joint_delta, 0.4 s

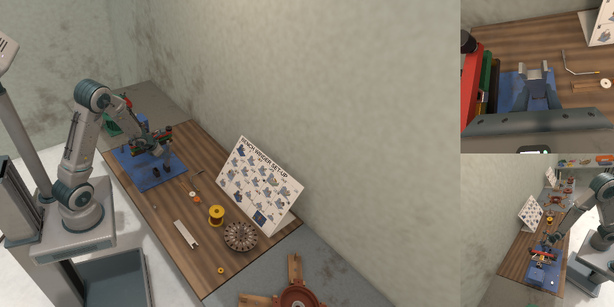R joints -37 23 4 134 45 -16 -26, 453 282 959, 55 23 -80, 33 -94 -5, 31. Torso joints 558. Base. Camera 310 -853 2033, 30 67 -68, 94 -33 9

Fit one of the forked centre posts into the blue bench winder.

R492516535541468374548469 B500500500
